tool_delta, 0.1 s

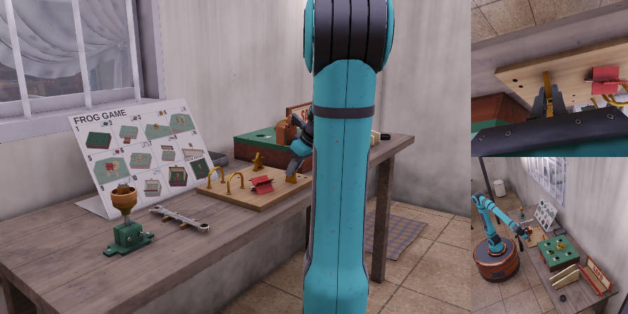R 161 389 1173, -38 86 34, -66 0 -75, 10. Base. Camera 1224, -1 28 96, 100 3 0

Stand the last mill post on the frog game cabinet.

R495499493500500500490 B500500500
